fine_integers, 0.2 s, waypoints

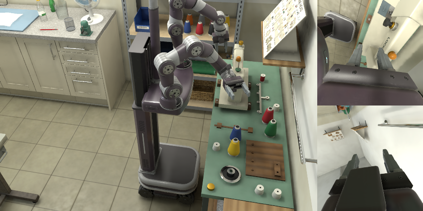R 418 -236 388, 40 -91 3, 91 40 3, 71. L 298 251 327, 13 3 -99, 97 22 14, 44. Base. Camera 317 -1484 1418, -18 72 -67, 98 21 -4
41813,-23582,38761,9002,13382,-8860,7076,29788,25107,32704,19049,23840,1680,4379,0,0,0

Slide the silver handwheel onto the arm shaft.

42247,-24335,37649,8866,13828,-8695,7076,29793,25109,32703,19058,23849,1686,4379,6,4,-3
